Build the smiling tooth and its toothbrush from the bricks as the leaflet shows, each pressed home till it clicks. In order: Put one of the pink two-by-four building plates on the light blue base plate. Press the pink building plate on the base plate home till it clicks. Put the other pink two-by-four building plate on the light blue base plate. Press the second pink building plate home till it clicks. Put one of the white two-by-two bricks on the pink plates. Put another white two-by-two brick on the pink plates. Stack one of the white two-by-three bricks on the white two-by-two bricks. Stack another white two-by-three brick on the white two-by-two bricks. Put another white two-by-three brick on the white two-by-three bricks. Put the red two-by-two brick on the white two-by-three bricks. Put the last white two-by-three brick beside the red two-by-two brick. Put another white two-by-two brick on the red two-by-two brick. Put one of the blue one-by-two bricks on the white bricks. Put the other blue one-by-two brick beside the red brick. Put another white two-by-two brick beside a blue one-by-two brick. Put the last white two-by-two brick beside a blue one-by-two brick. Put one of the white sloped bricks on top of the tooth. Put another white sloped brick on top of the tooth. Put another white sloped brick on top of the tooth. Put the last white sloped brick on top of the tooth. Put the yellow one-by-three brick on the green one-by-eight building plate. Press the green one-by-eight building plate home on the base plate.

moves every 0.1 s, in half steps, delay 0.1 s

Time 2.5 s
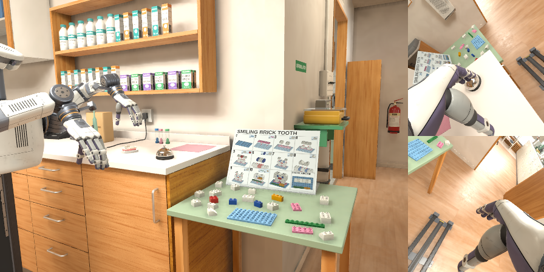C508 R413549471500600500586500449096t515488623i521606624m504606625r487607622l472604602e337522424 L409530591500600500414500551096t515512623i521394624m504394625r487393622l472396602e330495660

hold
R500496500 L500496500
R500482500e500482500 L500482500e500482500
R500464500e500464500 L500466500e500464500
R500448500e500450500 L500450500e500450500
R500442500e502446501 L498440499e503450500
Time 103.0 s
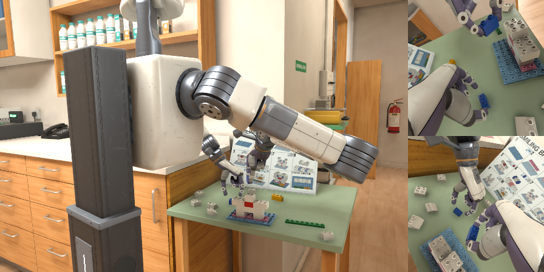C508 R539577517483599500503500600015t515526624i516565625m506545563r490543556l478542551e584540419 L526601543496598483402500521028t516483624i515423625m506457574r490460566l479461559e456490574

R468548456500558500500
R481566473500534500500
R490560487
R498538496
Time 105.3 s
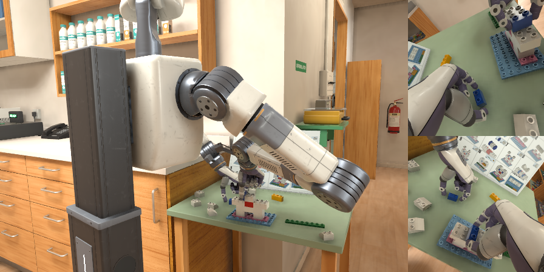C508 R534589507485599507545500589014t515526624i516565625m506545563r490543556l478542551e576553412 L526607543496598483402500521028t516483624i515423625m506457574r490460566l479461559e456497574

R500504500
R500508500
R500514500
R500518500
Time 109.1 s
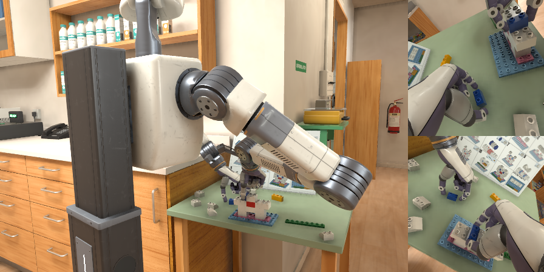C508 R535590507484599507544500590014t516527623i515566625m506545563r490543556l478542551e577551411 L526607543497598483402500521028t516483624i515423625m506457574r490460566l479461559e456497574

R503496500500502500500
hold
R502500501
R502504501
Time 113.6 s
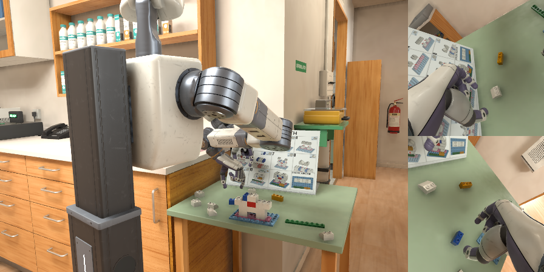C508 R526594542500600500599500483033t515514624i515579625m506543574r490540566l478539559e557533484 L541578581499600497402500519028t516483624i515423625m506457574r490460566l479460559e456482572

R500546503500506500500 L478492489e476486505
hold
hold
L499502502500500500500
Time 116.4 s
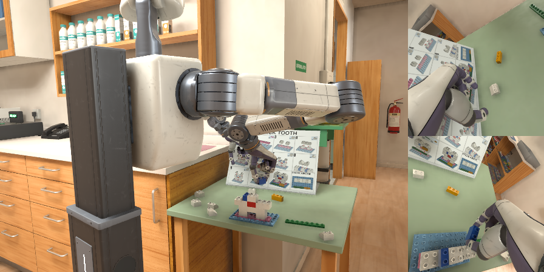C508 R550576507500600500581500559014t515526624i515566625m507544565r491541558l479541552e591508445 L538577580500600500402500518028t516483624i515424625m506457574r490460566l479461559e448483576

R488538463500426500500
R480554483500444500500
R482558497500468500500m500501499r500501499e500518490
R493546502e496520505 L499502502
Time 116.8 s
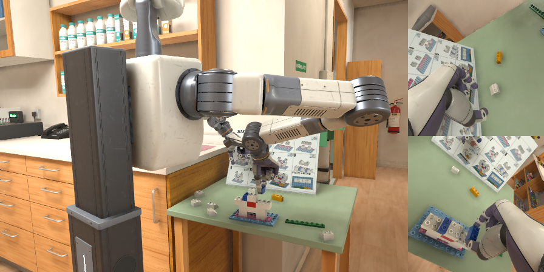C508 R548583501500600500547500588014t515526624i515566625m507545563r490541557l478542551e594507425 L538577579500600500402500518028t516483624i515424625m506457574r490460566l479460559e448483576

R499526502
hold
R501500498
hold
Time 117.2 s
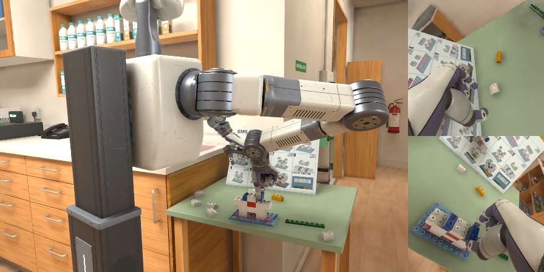C508 R547588501500600500544500590014t515526624i515566625m507545562r490542556l478542551e594510426 L538577580500600500402500518028t516483624i515424625m506457574r490460566l479460559e448483576

hold
R498502503
R494502505499502502500
R494504505
R496504502
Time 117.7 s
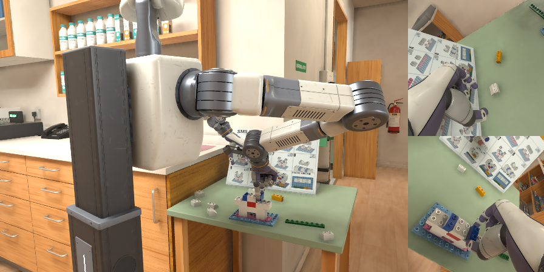C508 R547588501500600500545500589014t515526624i515566625m507545562r490542556l478542551e594510426 L538577580500600500402500518028t516483624i515424625m506457574r490460566l479460559e448483576

R499506502
R500508500
hold
hold
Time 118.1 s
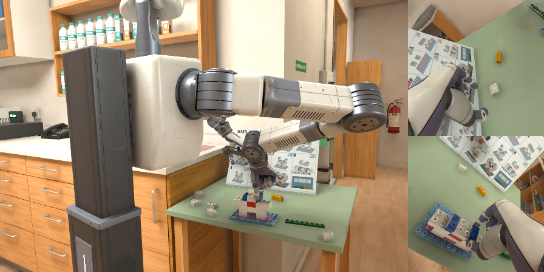C508 R546589502500600500545500589014t515526624i515566625m507545562r490542556l478542551e594511427 L538577580500600500402500518028t516483624i515424625m506457574r490460566l479460559e448483576

hold
R502498501
R502494501500498500500
hold
R500498500
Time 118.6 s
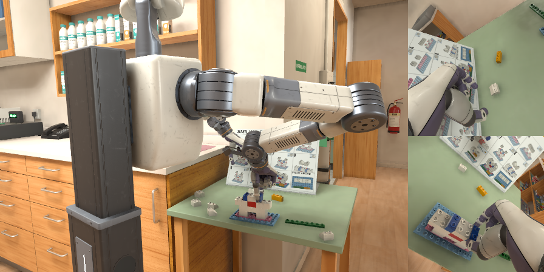C508 R546589502500600500545500589014t515526624i515566625m507545562r490542556l478542551e594511427 L538577580500600500402500518028t516483624i515424625m506457574r490460566l479460559e448483576

R500502500
R500506500
R500510500
R500516500
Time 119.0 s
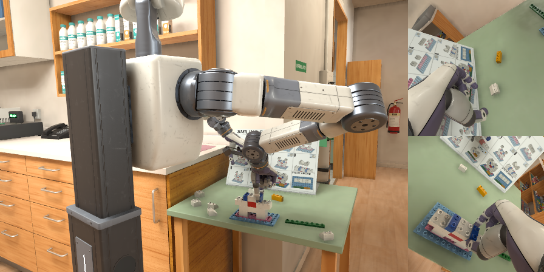C508 R546589502500600500545500590014t515526624i515566625m507545562r490542556l478542551e594511427 L538577580500600500402500518028t516483624i515424625m506457574r490460566l479460559e448483576

R500520500
R500520500
R500520500
R500518500
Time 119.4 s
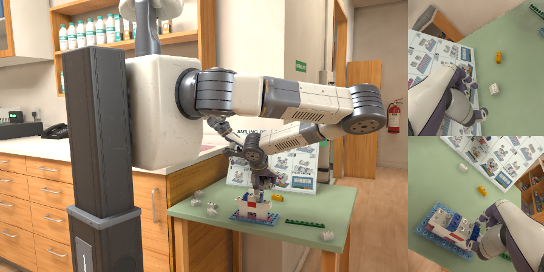C508 R546591502500600501545499590014t515526624i515566625m507545562r490542556l478542551e594512427 L537577579500600500402500518028t516483624i515424625m506457574r490460566l479460559e448483576

R500510500
R500502500
R500502500
R500502500
hold
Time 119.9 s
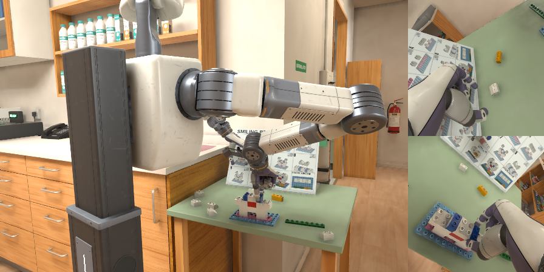C508 R546590502500600500545500589014t515527624i515566625m507545562r490542556l478542551e594512427 L538577580500600500402500518028t516483624i515424625m506457574r490460566l479460559e448483576

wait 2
R500500500t502522493i504476492
Rt500501500i500500501e501492506
R500498500t500498500i500502500
R500494500t500496500i500504500
R500476500t500489499i500510499m500499503r500499502l500499501
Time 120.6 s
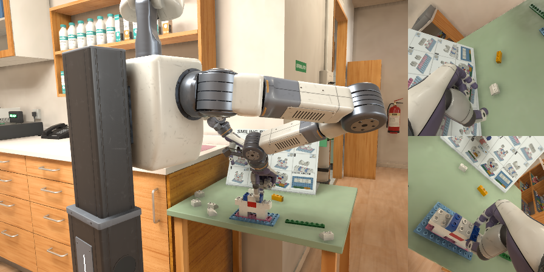C508 R546590502500600500545500589017t515525624i515568626m507545562r490542556l478542551e594511427 L538577580500600500402500518028t516483624i515424625m506457574r490460566l479461559e448483576

R495456504500496500500t500487500i500514500m500499506l501498505
R469442521500486500500t500491500i500508500r500499506l500499504
R439442544500472500500t500497501m500500506r500499504l501498504e496466562
R408454566500458500500m499500506l500499504e487468600
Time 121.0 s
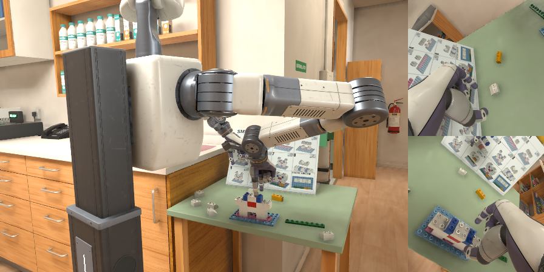C508 R545583503500600500542500591034t515513624i515581625m507544567r490541559l479540554e594507428 L538577579500600500402500518028t516483624i515424625m506457574r490460566l479461559e448483576

R391472578500450500500r500500502l501499504e474476621
R379490584500446500500t500501500m500499504r500500502e461492631
R378502586500444500500r500500502e454494628
R380518582500446500500r500500502l500500501e444508621
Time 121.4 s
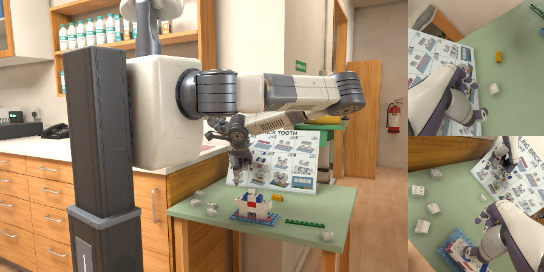C508 R525577516500600500512500599033t515513624i515580625m506544573r490540563l479539558e590503449 L538577580500600500402500518028t516483624i515424625m506457574r490460566l479460559e448483576

R383528582500446500500r500500502e437510613
R387548580502448501500r500500502e428524606
R395562576502452501500e427530593
R414582560502460501500e432546574
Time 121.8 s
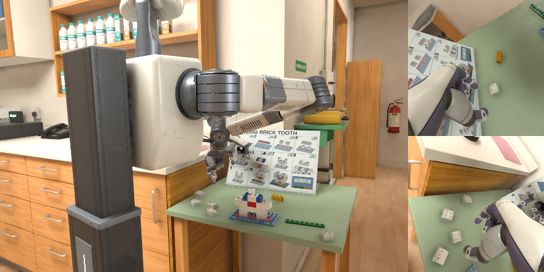C508 R503582532501600499477501597032t515514624i515580625m507543574r490540565l479539559e578504472 L538577580500600500402500518028t516483624i515424625m506457574r490460566l479460559e448483576

R439588544502470501500e440556553
R466586525502484501500e464558525
R487568510502492501500
R499542502
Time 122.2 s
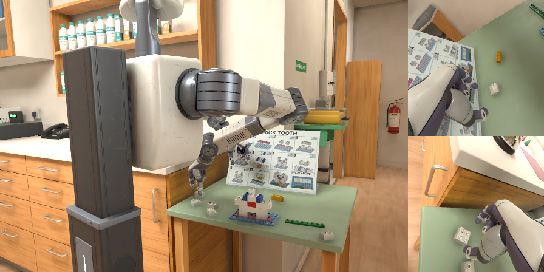C508 R489597541500600500456501590032t515514624i515580625m507543574r490540566l479539559e566513484 L538577580500600500402500518028t516483624i515424625m506457574r490460566l479460559e448483576

hold
hold
hold
R500516500500502500500t500505500i500495500e502526491
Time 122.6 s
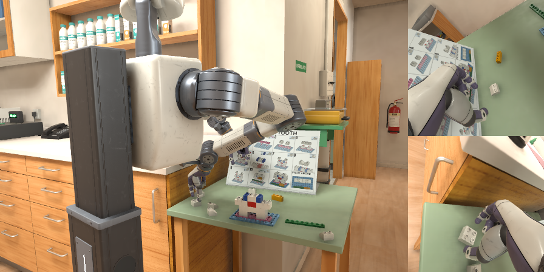C508 R489602542500600500455500590032t515514624i515580625m507543574r490540566l479539559e565517483 L538577580500600500402500518028t516483624i515424625m506457574r490460566l479460559e448483576

R500528500e502544484
R501532498i500495500e498546486
R502522501t500504500i500495500
Rt500504500i500495500
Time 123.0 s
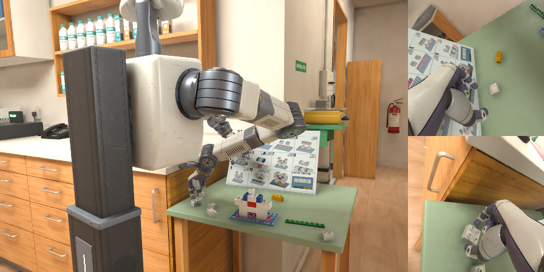C508 R489606542500600500456500590026t515518624i515575625m507543574r490540566l479539559e565523482 L538577580500600500402500518028t516483624i515424625m506457574r490460566l479460559e448483576

Ri500495500
Rt500504500i500495500
Rt500504500i500496500
Rt500504500i500495500
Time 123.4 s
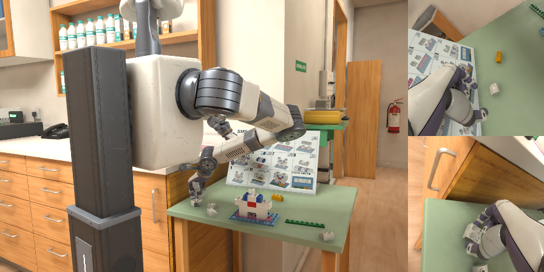C508 R488608542500600500456500590019t515522624i515570625m507543574r490540566l479539559e564524481 L538577580500600500402500518028t516483624i515424625m506457574r490460566l479460559e448483576

R502496501t500501500i500498500
R500480500t501516496i502484495m500500498r500500499l500500499
R504460498500502500500t503532488i505469487m500500497r500500497l501500497
R518438486500512500500t505544479i508459478m500500497
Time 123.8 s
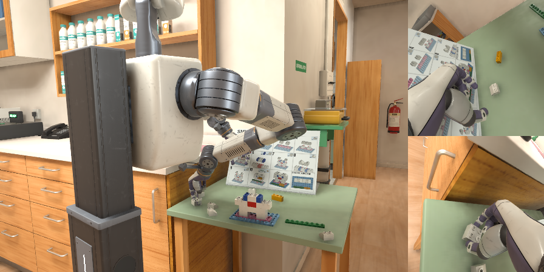C508 R489605542500600500456500590015t515525624i515566625m507543573r490540565l478539559e565524481 L538577580500600500402500518028t516483624i515424625m506457574r490460566l479461559e448483576

R539426469500524500500m500500497r500500497
R564424448500540500500t507541480i504459477m500500497r500500497l501501497e559472445
R582432434500552500500m500500497e563480430
R597444425500562500500t509540481m500500497r500500497e562490419
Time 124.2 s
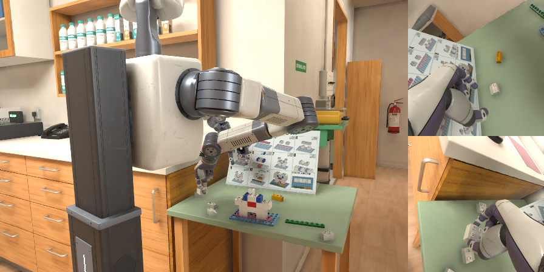C508 R497592535500600500474500596013t513528623i516567625m507543570r490540561l479539555e572518476 L538577580500600500402500518028t516483624i515424625m506457574r490460566l479460559e448483576

R600456420498566499500m500500497r500500497l500500498e557496415
R603468417498568499500e552500411
R602478419498566499500m500500497r500501497l500500498e542500414
R593492427500560500500e533506420
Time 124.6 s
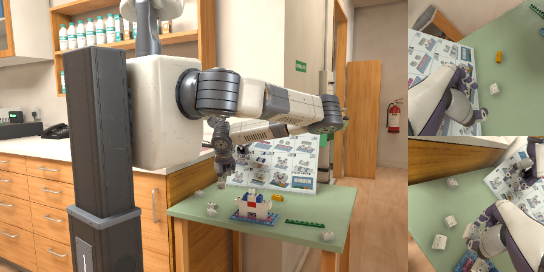C508 R516584520500600501516499599013t515527624i515567625m507543566r491540558l479540553e584517459 L538577580500600500402500518028t516483624i515424625m506457574r490460566l479460559e448483576

R576508439498550499500e524510435
R547526461497532500500m500501498r499501499l500501499
R520534483
R504528498
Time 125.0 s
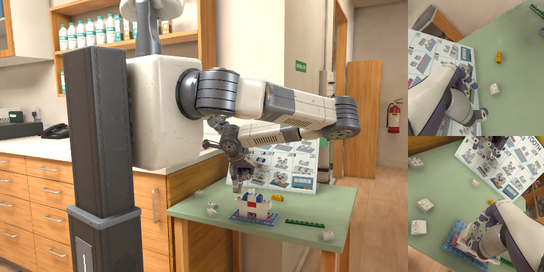C508 R529585510500600500544500590013t516527624i515567625m507544564r490541557l479540552e589518446 L538577579500600500402500518028t516483624i515424625m506457574r490460566l479460559e448483576

Rm500501499r500502499l500501499
hold
hold
R505502496501500498500
R508504496
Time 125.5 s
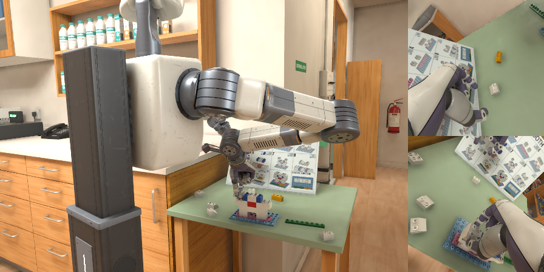C508 R529588510500600500544500590014t516527624i515567625m507545562r490543556l478542550e588521445 L538577580500600500402500518028t516483624i515424625m506457574r490460566l479461559e448483576

R506506495501500498500
R501506498
R500506500
R500508500
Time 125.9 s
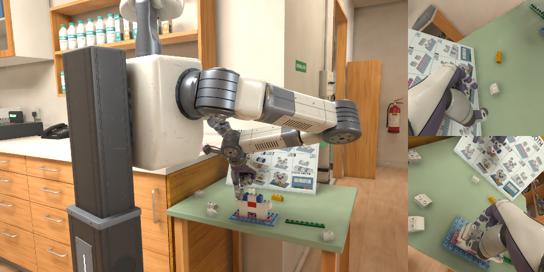C508 R530589509501600501544499590014t516527624i515567625m507545562r490543556l478542550e589521444 L538577580500600500402500518028t516483624i515424625m506457574r490460566l479460559e448483576

R500510500
R500514500
R500522500
R500528500
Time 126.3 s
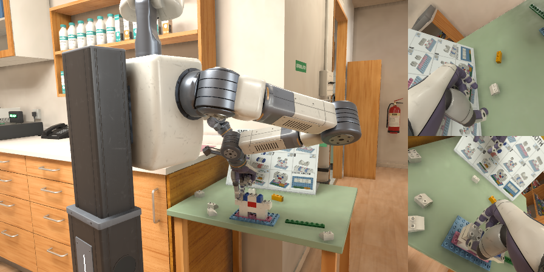C508 R530590509501600501544499590014t516527624i515567625m507545562r490543556l478542550e589522444 L538577579500600500402500518028t516483624i515424625m506457574r490460566l479460559e448483576

hold
Rt505541480i508459479
R501510498
R501500498e501490506
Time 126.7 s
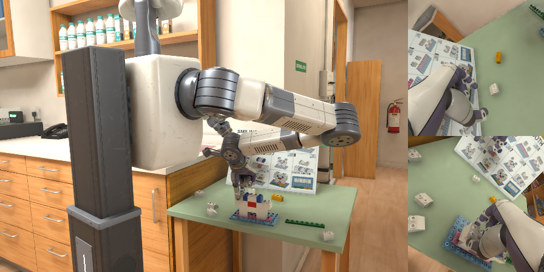C508 R530591509501600501544498590014t515528624i515567625m507545562r490543556l478542550e588523444 L537577579500600500402500518028t516483624i515424625m506457574r490460566l479460559e448483576

Re502492504
R500500500
hold
hold
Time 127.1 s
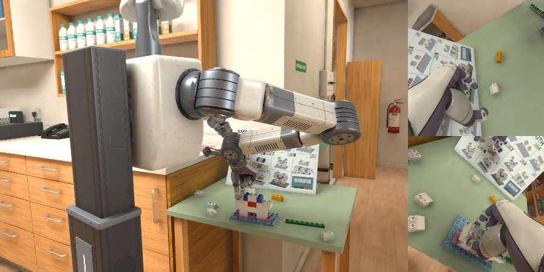C508 R530590509501600501544499590013t515528624i515567625m507545562r490543556l478542550e589522445 L538577580500600500402500518028t516483624i515424625m506457574r490460566l479460559e448483576

hold
R500500500t502522493i504477493
R500498500t500501500i500499500
Rt500498500i500502500
R500494500t500496500i499504500
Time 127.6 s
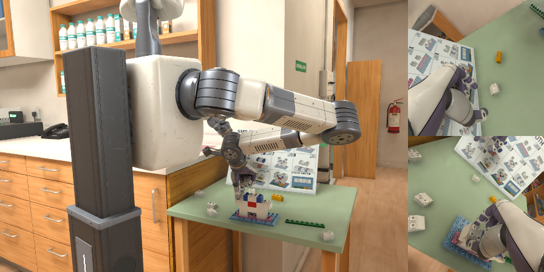C508 R530590509501600501544499590016t515526624i515568625m507545562r490543556l478542550e589521445 L538577580500600500402500518028t516483624i515424625m506457574r490460566l479460559e448483576

R500476500t500488500i500510500m500499503r500499502l500499501
R495454506t500486500i500513500m500499506r500496503l500499503
R480442533502504504500t500490500i500507500m500500507r500499505l501498506
R460442563504510508500t500497500m500500506r500499504l501499504e478486569
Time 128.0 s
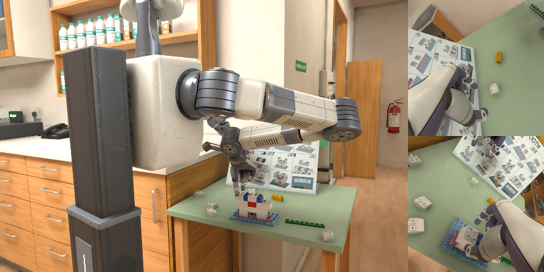C508 R530585510501600501544499590032t515515624i515580625m507544566r490541558l478541552e589520445 L538577580500600500402500518028t516483624i515424625m506457574r490460566l479460559e448483576

R442456597508516513500m500500506r500502505e459500597
R429472614508518516500r500499505l500500502e446510607
R424492621510518517500e433526605
R423502622511520516500t500501500r500499503e424536598
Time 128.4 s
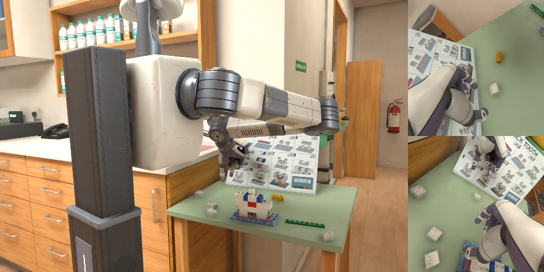C508 R518577528492600505553500585033t515514624i515580625m507544573r490541564l479540556e583519461 L538577580500600500402500518028t516483624i515424625m506457574r490460566l479460559e448483576

R424518621511520516500l500500502e418540588
R422530619512520514500m499500501e412544579
R428548616512518514500e409548567
R431562608513516512500e403568549
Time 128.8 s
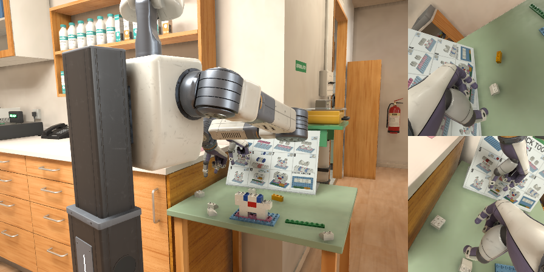C508 R503581552483598513564500577033t515514624i515580625m506544574r490540566l478540559e567526478 L538577580500600500402500518028t516483624i515424625m506457574r490460566l479460559e448483576

R446580587512514511500l501500501e407596517
R459592564510510507500e410612492
R479586534506506505500e434596478
R491570516504504501500e458562479
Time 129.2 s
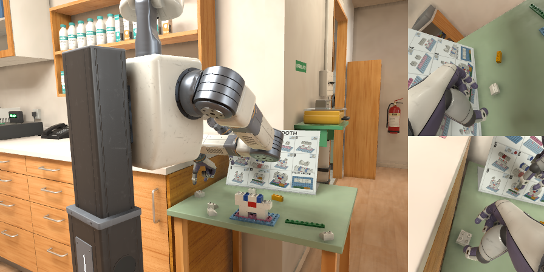C508 R492595568478595520570501572033t515514624i515580625m506544574r490540566l479540559e549541484 L538577580500600500402500518028t516483624i515424625m506457574r490460566l479460559e448483576

R500540503
hold
R501504498
hold
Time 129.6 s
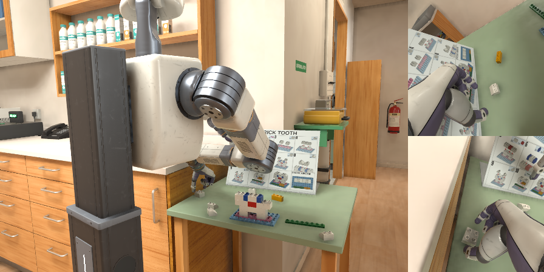C508 R492602569478595522571500571033t515514624i515580625m506544574r490540566l479540559e544549481 L538577580500600500402500518028t516483624i515424625m506457574r490460566l479460559e448483576

hold
R502516501t500505500i500495500
R502530501
R500534500i500495500
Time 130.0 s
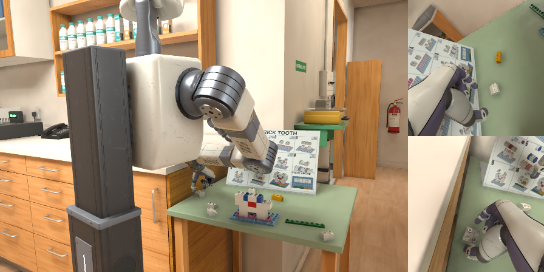C508 R492604569478595522571500571030t515516624i515578625m506544574r490540566l479540559e543550481 L538577580500600500402500518028t516483624i515424625m506457574r490460566l479460559e448483576

R500522500t500504500i500495500e492518491
R500512500i500495500e493514492
Rt500503500i500495500
Rt500503500i500495500
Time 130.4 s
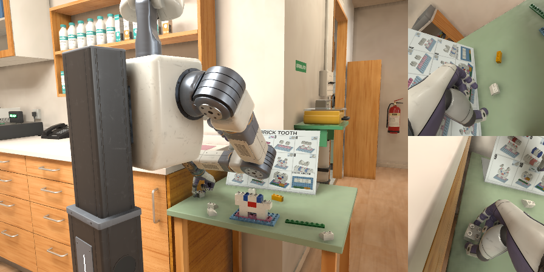C508 R492608569478595522571500571022t515521624i515572625m506544574r490540566l479540559e542553480 L538577580500600500402500518028t516483624i515424625m506457574r490460566l479460559e448483576

Rt500503500i500495500
Rt500504500i500495500
R500496500t500504500i500495500
R501476498t499500500i500498500e504502495
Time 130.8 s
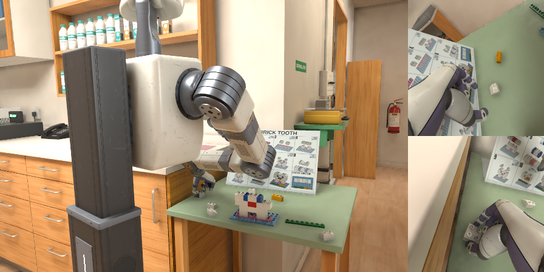C508 R492608569478595522571500571018t515524624i515568626m506544574r490540566l479540559e541553480 L538577580500600500402500518028t516483624i515424625m506457574r490460566l479460559e448483576

R506452495500498500500t501516496i502482495m500500498r500500498l500500499e514498495
R526430475t503533488i505467486m501500497r500500497l500500497e542490484
R550422450500496500500t506544480i508459477e573480470
R577424425500496500500m500500497r500500497e599478445
